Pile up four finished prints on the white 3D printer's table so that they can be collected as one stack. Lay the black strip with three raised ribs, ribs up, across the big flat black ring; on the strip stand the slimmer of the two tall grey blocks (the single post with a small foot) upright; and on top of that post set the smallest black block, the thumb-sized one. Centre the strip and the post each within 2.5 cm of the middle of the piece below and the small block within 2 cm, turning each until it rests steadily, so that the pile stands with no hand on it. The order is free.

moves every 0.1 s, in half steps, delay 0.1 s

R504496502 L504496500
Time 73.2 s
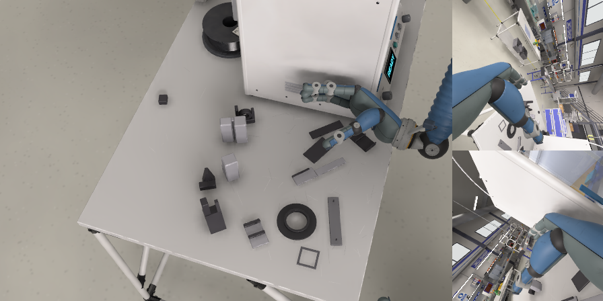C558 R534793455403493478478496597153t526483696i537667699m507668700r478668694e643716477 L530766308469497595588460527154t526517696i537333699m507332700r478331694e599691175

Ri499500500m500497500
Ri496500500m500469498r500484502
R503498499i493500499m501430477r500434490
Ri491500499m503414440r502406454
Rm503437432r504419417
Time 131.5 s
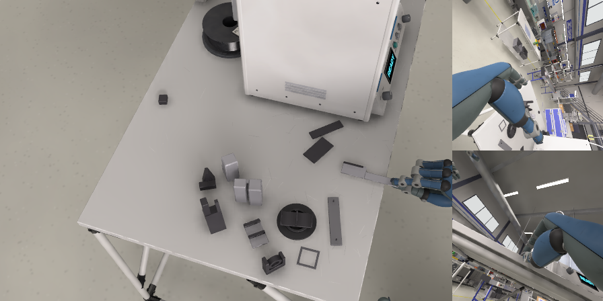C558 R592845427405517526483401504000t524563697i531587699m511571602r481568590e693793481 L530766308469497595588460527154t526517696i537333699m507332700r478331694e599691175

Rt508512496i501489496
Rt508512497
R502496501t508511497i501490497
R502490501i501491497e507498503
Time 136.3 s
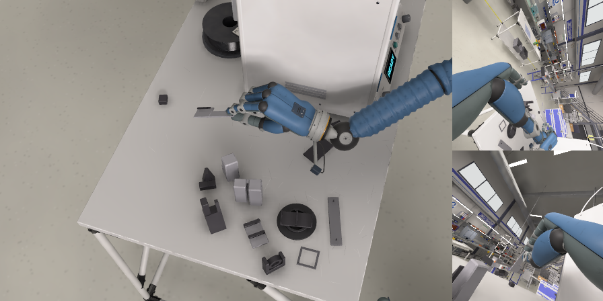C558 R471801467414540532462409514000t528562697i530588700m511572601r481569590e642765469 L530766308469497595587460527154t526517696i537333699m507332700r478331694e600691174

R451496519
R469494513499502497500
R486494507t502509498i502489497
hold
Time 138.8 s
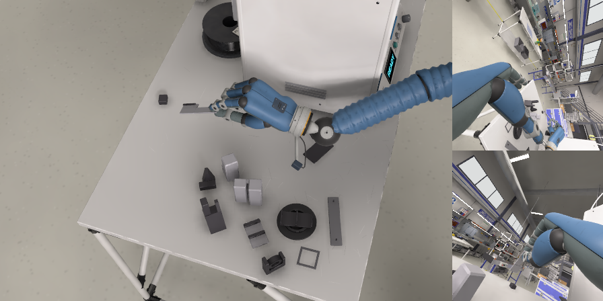C558 R463801470416543533460410515000t527562698i531587700m511572601r481569590e637772468 L530781308469497595588460527154t526517696i537333699m507332700r478331694e600706174

Re492530499 L504542500e492544510
Re492530499 L504544500e492546510
Re492530499 L504546500e490548509
Re493530497 L504546502e487550510
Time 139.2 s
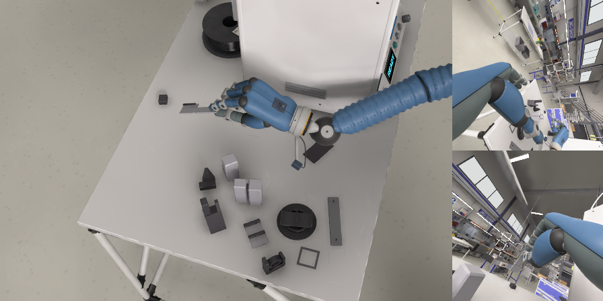C558 R463801470416543533460410515000t527562698i531587700m511572601r481569590e638777471 L530791308469497595588460527154t526517696i537333699m507332700r478331694e600717174

Re491528496 L504548502e487548512
Re491528496 L504548502e487550512
Re491530496 L504550500e487550510
Re491528496 L503548499e487550510
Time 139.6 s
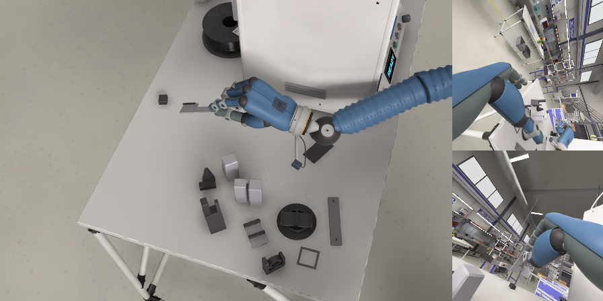C558 R463801470416543533460410515000t527562698i531587700m511572601r481569590e639781472 L530799308469497595588460527154t526517696i537333699m507332700r478331694e599724175

Re491528496 L503546499e489546511
Re491530496 L504546502e489548511
Re491530496 L504548502e489548511
Re491530494 L504546502e489550511
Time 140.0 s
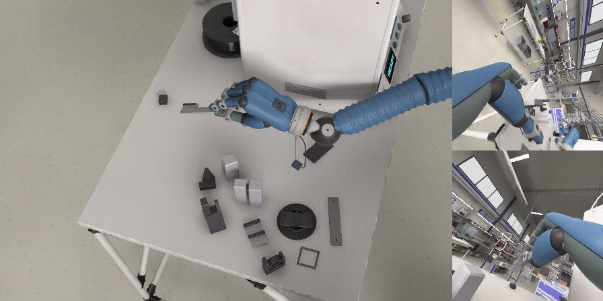C558 R463801470416543533460410515000t527562698i531587700m511572601r481569590e639785473 L530808307469497595588460527154t526517696i537333698m507332700r478331694e599733175

Re491528494 L504542500e492546510
Re490528494 L504542500e492546510
Re490530494 L504544500e492546510
Re490530494 L502546501e489548511
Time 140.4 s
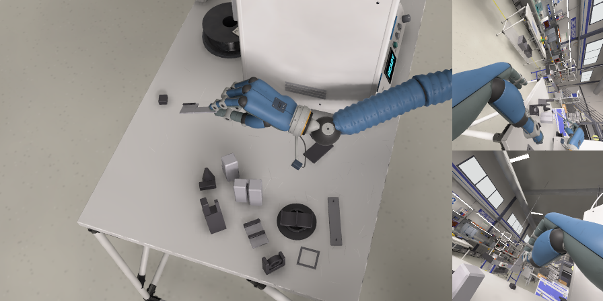C558 R463801470416543533460410515000t527562698i531587700m511572601r481569590e640790475 L530818308469497595588460527154t526517696i537333699m507332700r478331694e599744175

Re490530494 L502544501e490546509
Re490528492 L502544501e490546509
Re490528492 L504544500e490546509
Re490526492 L504542500e492544510
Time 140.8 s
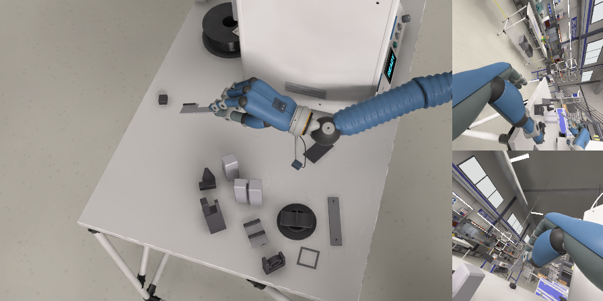C558 R463801470416543533460410515000t527562698i531587700m511572601r481569590e640794475 L530827308469497595588460527154t526517696i537333699m507332700r478331694e598753175

Re490528492 L504542500e492544510
Re490530492 L502544501e492546510
Re490530492 L502544501e492548510
Re490530492 L502542501e493546508
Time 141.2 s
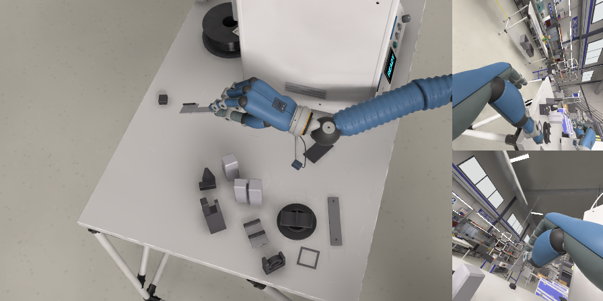C558 R463801470416543533460410515000t527562698i531587700m511572601r481569590e640799476 L530836308469497595588460527154t526517696i537333699m507332700r478331694e599762175

Re489528491 L504540500e493544508
Re489528489 L504538500e493542508
Re489526489 L504538500e493540508
Re489526489 L502536501e494540509
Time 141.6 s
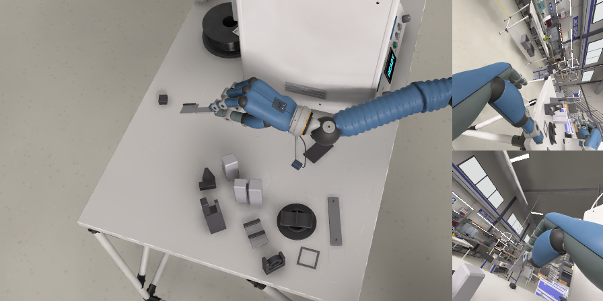C558 R463801470416543533460410515000t527562698i531587700m511572601r481569590e640803476 L530844308469497595588460527154t526517696i537333699m507332700r478331694e599770175

Re489528489 L502532501e494538509
Re489526489 L502530501e494534509
Re489522489 L504528500e493530508
Re489520489 L503526499e492528510
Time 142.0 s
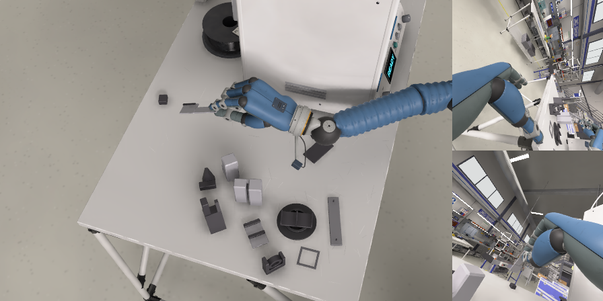C558 R463801470416543533460410515000t527562698i531587700m511572601r481569590e640806475 L530851308469497595588460527154t526517696i537333699m507332700r478331694e600777175

R504498500e489518489 L502524501e490526509
Re489516489 L502520501e490524509
Re489516489 L504518502e491520507
L503514499e493516508
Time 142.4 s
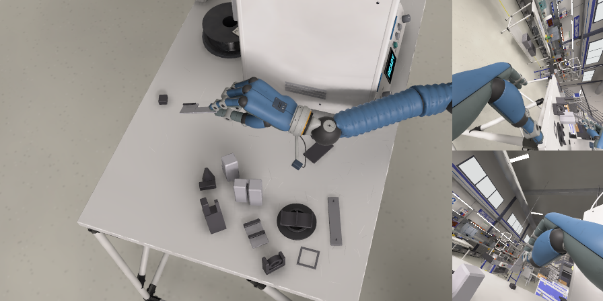C558 R463801470416543533460410515000t527562698i531587700m511572601r481569590e640808475 L530855308469497595588460527154t526517696i537333699m507332700r478331694e599781175

L503512499e493514508
L502506501
L504504502
hold
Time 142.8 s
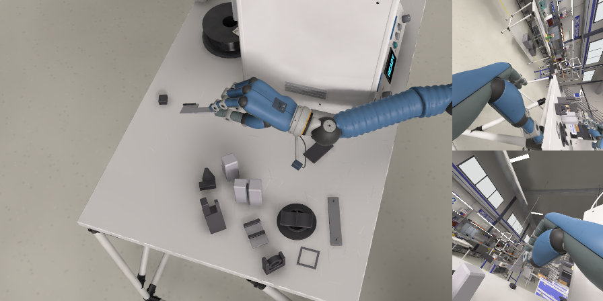C558 R463801470416543533460410515000t527562698i531587700m511572601r481569590e640809475 L530858308469497595588460527154t526517696i537333699m507332700r478331694e600783175

hold
hold
hold
hold
R498504506
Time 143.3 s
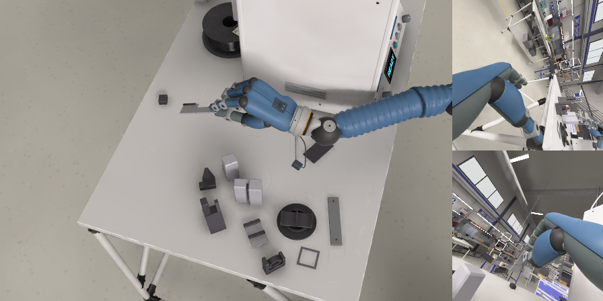C558 R463801470416543533460410515000t527562698i531587700m511572601r481569590e640809475 L530858308469497595588460527154t526517696i537333699m507332700r478331694e599783175

R489510511
R479522520501498503500
R470528527
R466536531500498504500
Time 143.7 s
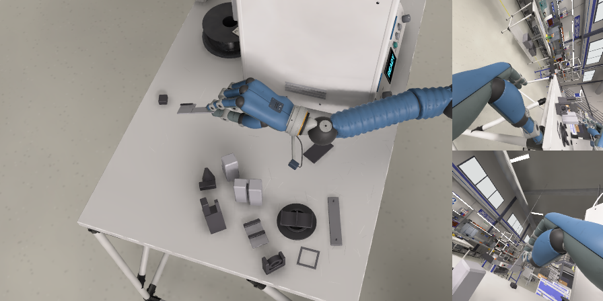C558 R459805473415542532460409514000t527562698i531587700m511572601r481569590e638811473 L530858308469497595587460527154t526517696i537333699m507332700r478331694e599783175

R462538534
R460538534500498504500e457550457
R462536534500498504500 L503496499
R463538532500498504500
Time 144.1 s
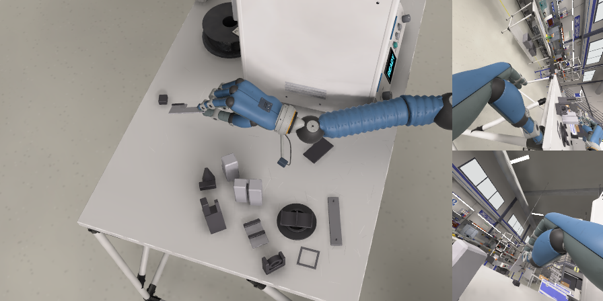C558 R451812479414541531461409514000t527562698i531587700m511572601r481569590e632818467 L530858308469497595587460527154t526517696i537333699m507332700r478331694e599783175

R466536531
R472528525500500504500
R480524518
R487516512t501509497i502489495
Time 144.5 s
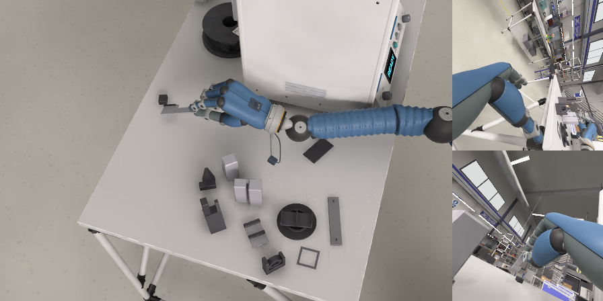C558 R444818484413540529462408513000t527562698i531587700m511572601r481569590e626822460 L530858308469497595587460527154t526517696i537333699m507332700r478331694e599783175

R490512509501502503500
R491510507
R491512507
R491510507
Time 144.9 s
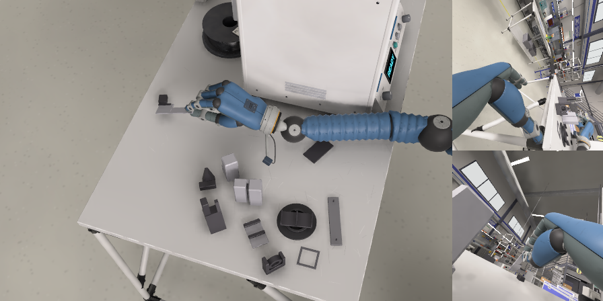C558 R441821485413539530463408513000t527562697i531587699m511572601r481569590e623824456 L530858308469497595587460527154t526517696i537333699m507332700r478331694e599783175

R490512504
R492510503
R495508502
R502504501
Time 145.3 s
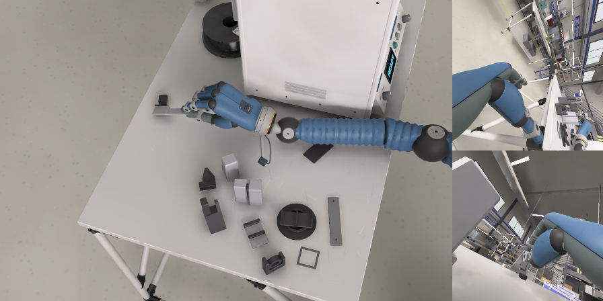C558 R438824486413539530463408513000t527562697i531587699m511572601r481569590e618825449 L530858308469497595587460527154t526517696i537333699m507332700r478331694e599783175

hold
hold
R514494497
hold
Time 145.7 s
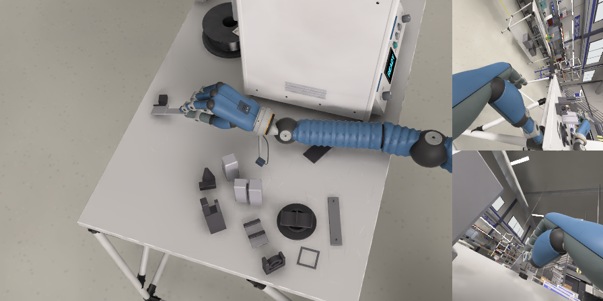C558 R437824487413539530463408513000t527562697i531587699m511572601r481569590e615825444 L530858308469497595588460527154t526517696i537333699m507332700r478331694e599783175

hold
R514498497
R515502500499502497500
R518504503
R519502506499504497500
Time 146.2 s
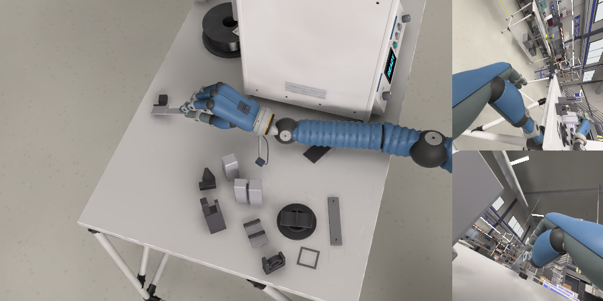C558 R437825487413539530463408513000t527562697i531587699m511572601r481569590e615825444 L530858308469497595588460527154t526517696i537333699m507332700r478331694e600783175

R519498508499504497500
R517496505498504499500
R517494507500504500500
R519496508500504500500
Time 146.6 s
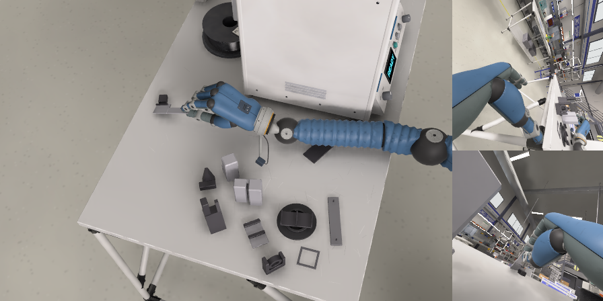C558 R438825489415541532462409515000t527562697i531587699m511572601r481569590e616826446 L530858308469497595588460527154t526517696i537333699m507332700r478331694e599783175

R519496508500504500500
R519496508500504500500
R517496505500504500500e496514490
R518496503500504500500
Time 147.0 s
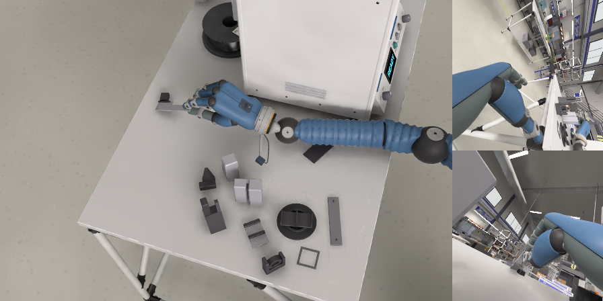C558 R439826491416541534462409516000t527562697i531587699m511572601r481569590e617826448 L530858308469497595588460527154t526517696i537333699m507332700r478331694e599783175

R517496500
hold
hold
hold
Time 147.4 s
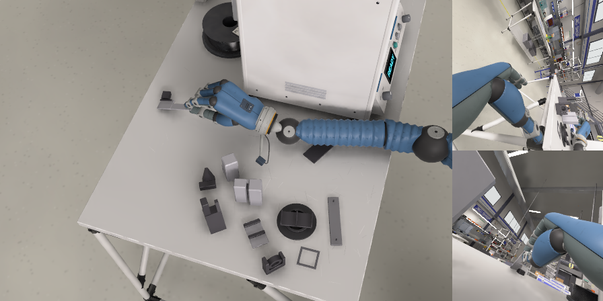C558 R440826492416541536462409517000t527562697i531587699m511572601r481569590e618827449 L530858308469497595588460527154t526517696i537333699m507332700r478331694e600784174

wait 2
R510494502500502500500
R513494505500504500500
R514494508500506500500
R515494510500506500500
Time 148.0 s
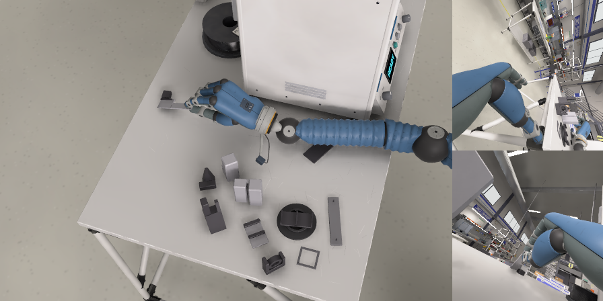C558 R440826492417541537462409517000t527562697i531587699m511572601r481569590e618827449 L530858308469497595588460527154t526517696i537333699m507332700r478331694e600784174

R515494510500508500500
R515494510500508500500
R519494508500508500500
R520492510500508500500
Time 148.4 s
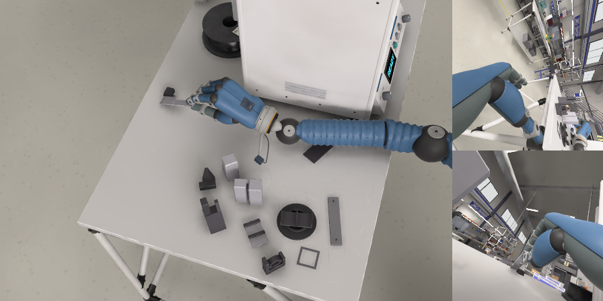C558 R441825495419541541463409519000t527562697i531587699m511572601r481569590e618827450 L530858308469497595588460527154t526517696i537333699m507332700r478331694e600784174

R521492511501508498500
R520492510499508497500
R518494509499508497500
R518494509498508499500
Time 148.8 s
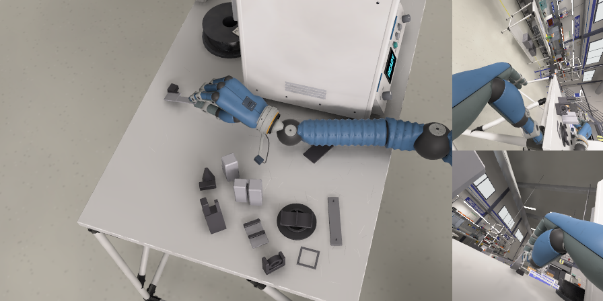C558 R444825497421542545463409520000t527562697i531587699m511572601r481569590e620827452 L530858308469497595588460527154t526517696i537333699m507332700r478331694e600784174

R520494510500508500500t503509498i501489497
R520494510500508500500
R518494509498506499500
R514496508499504497500
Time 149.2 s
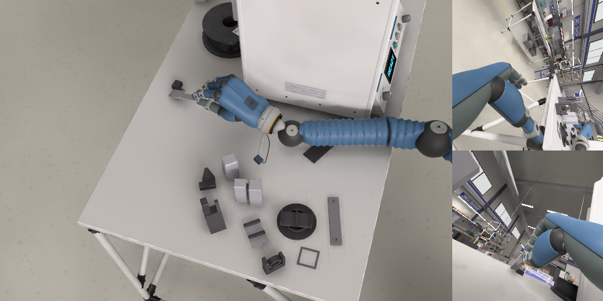C558 R446825499424543548464410523000t527562698i530587700m511572601r481569590e621827453 L530858308469497595588460527154t526517696i537333699m507332700r478331694e600784174

hold
R508496501
hold
hold
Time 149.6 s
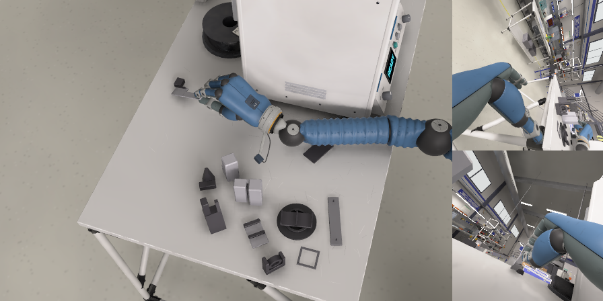C558 R447825500425544550463410524000t527562698i530587700m511572601r481569590e621827454 L530858308469497595588460527154t526517696i537333699m507332700r478331694e600784174

hold
hold
hold
R508494501
R510494502
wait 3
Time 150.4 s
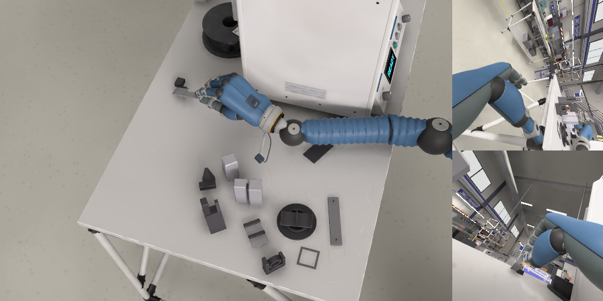C558 R448824500425544550463410524000t527562698i530587700m511572601r481569590e622826455 L530858308469497595588460527154t526517696i537333699m507332700r478331694e600784174

R505490498501500503500
R507486499502500505500
R508478497504500506500
R510476497503498508500
R508476501503498508500
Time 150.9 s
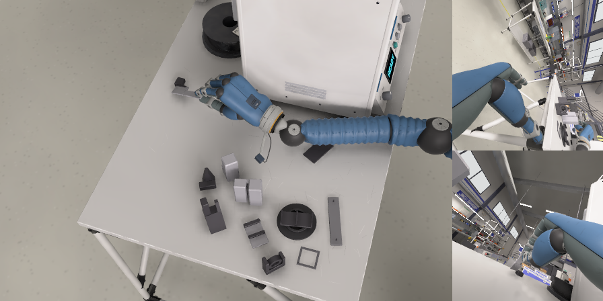C558 R448822500424541550465409522000t527562698i530587700m511572601r481569590e622826456 L530858308469497595588460527154t526517696i537333699m507332700r478331694e600784174

R507480509504500506500
R504488521503502503500
R503496529501504503500
R504500534499506502500
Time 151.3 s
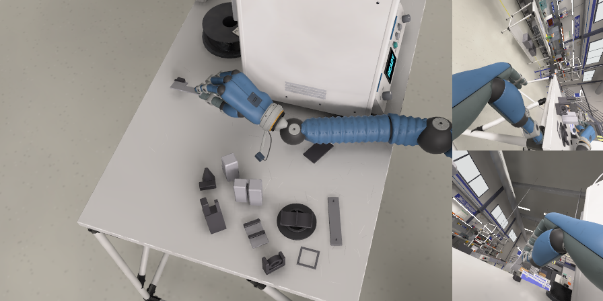C558 R448819502423538551468407521000t527562698i530587700m511572601r481569590e621826454 L530858308469497595588460527154t526517696i537333699m507332700r478331694e600784174

R504502534501506503500
R505502526
R507504520500504500500
R509508510
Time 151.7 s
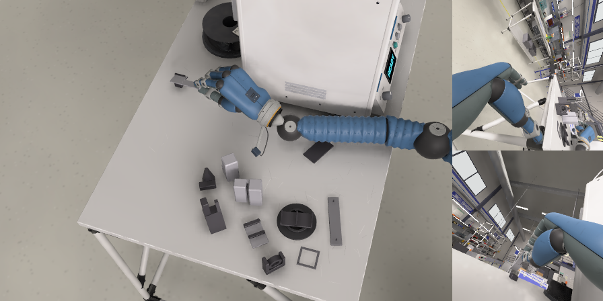C558 R447820508424537553470407521000t527562698i530587700m511572601r481569590e618826450 L530858308469497595587460527154t526517696i537333699m507332700r478331694e600784175

R507510503
R509512499498502499500
R509510499499502497500
R511504500495502496500
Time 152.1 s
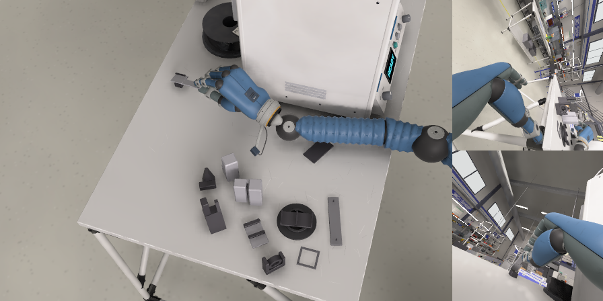C558 R447823509425538554469408522000t527562698i530587700m511572601r481569590e618826448 L530858308469497595587460527154t526517696i537333699m507332700r478331694e600784174

R509498499496500494500
R509494499493500491500
R509494499492500488500
R509494499490500487500
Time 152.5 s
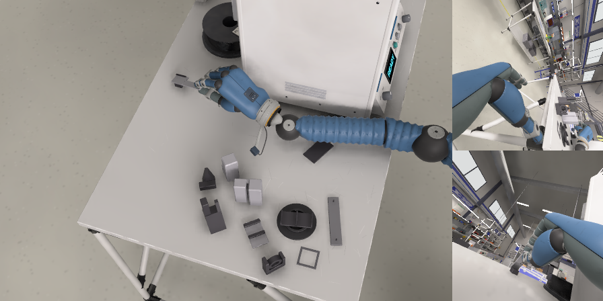C558 R447824510427543553465410525000t527562698i530587700m511572601r481569590e618825449 L530858308469497595588460527154t526517696i537333699m507332700r478331694e600784174

R507494499490500487500
R507494499492500488500
R507494499493500491500
R509496499494500493500
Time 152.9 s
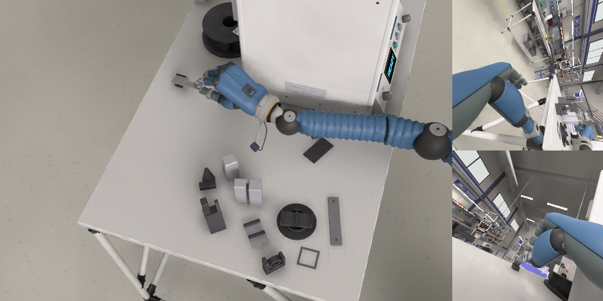C558 R447824510430551550459414530000t527561698i530587700m511572601r481569590e617822448 L530858308469497595588460527154t526517696i537333699m507332700r478331694e600784174

hold
R510496497499500497500
hold
hold
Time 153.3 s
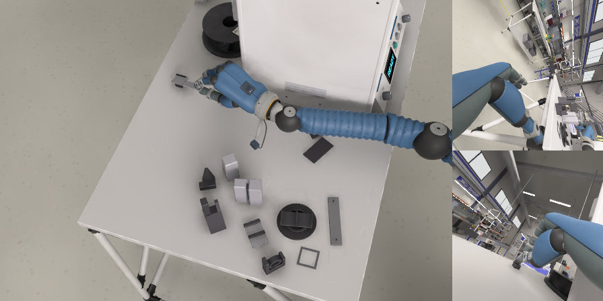C558 R447824510432554549456416532000t527561698i530587700m511572601r481569590e617820448 L530858308469497595588460527154t526517696i537333699m507332700r478331694e600784174

hold
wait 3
R512498498498500499500e488510478 Le491500507
hold
hold
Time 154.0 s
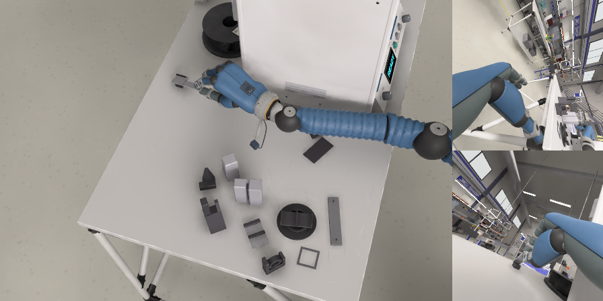C558 R447824509432555549456416532000t527561698i530587700m511572601r481569590e617821448 L530858308469497595588460527154t526517696i537333699m507332700r478331694e600784174

hold
hold
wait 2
R510496497
R510494496499500497500
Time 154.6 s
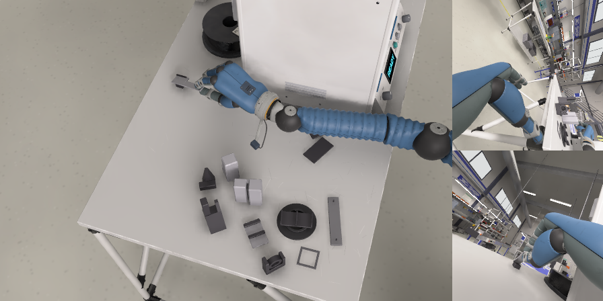C558 R447824509432555549456416532000t527561698i530587700m511572601r481569590e617822448 L530858308469497595588460527154t526517696i537333699m507332700r478331694e600784174

R512490496497500497500
R513486495496500494500t502511496i502490496
R515486495494498493500
R514486493494498493500
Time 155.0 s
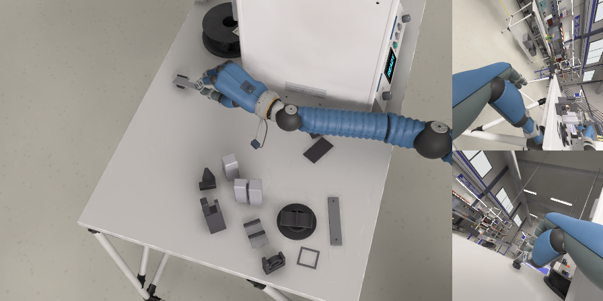C558 R448824509434557548454418534000t527561698i531587700m511572601r481569590e618820449 L530858308469497595588460527154t526517696i537333699m507332700r478331694e600784174

R515484495494500493500
R515482491495500491500
R515482489493502491500
R515484489493502491500
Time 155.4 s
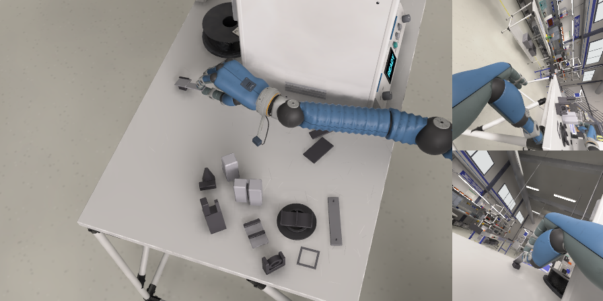C558 R449821507436562546450421536000t527561698i531587699m511572601r481569590e619817451 L530858308469497595588460527154t526517696i537333699m507332700r478331694e600784174

R516484487493500491500
R519482486493500491500
R521482487493500491500
R521484487493500491500
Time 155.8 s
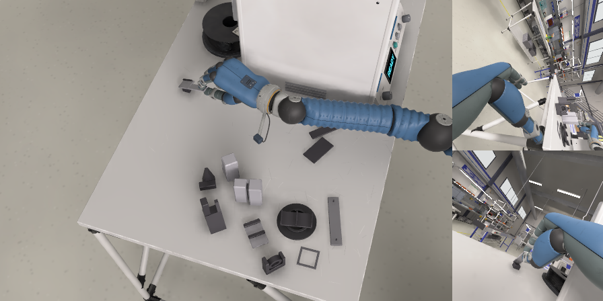C558 R451820505440566544447425539000t527561698i531587699m511572601r481569590e620815452 L530858308469497595588460527154t526517696i537333699m507332700r478331694e600784174

R520486489495500491500
R517486490494500493500
R515488491
R511492494497500497500
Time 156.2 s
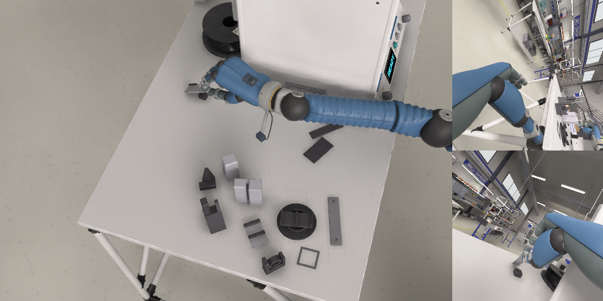C558 R454817503443571542443430542000t527561697i531587699m511572601r481569590e621812453 L530858308469497595588460527154t526517696i537333699m507332700r478331694e600784174

R510496497
hold
hold
hold
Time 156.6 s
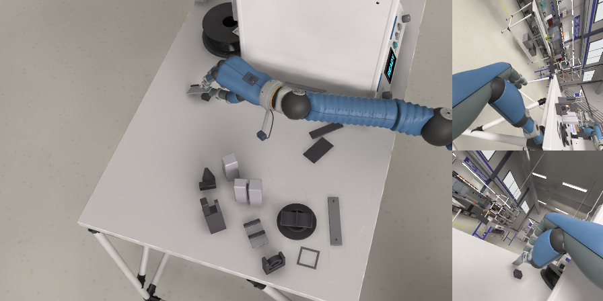C558 R455817502444572541442431543000t527562697i531587699m511572601r481569590e621812453 L530858308469497595588460527154t526517696i537333699m507332700r478331694e600784174

hold
hold
R504498500
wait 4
R513496501499502502500
